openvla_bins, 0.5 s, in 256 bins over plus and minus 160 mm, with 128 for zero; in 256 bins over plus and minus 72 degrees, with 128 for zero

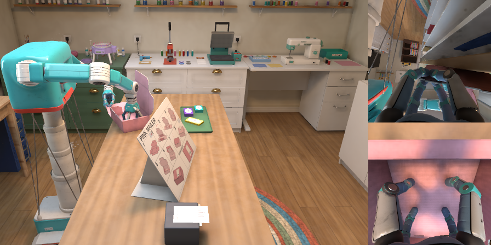R -297 -1 1750, -1 90 43, -96 -13 25, 79, tips 0 -46 123, 47 0 123, 0 46 123, -45 0 123. L -485 -106 1947, 18 78 -59, 52 44 73, 3, tips 0 8 122, 8 0 123, 0 -8 123, -9 0 122. Base. Camera 773, 1 -90 -43

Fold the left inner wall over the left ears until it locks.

128 128 128 128 128 128 159 128 128 128 127 128 128 128 128 128 127 128 128 136 100 96 155 122 142 0 128 128 128 128 127 128 128 128 128 127 127 130 128 128 128
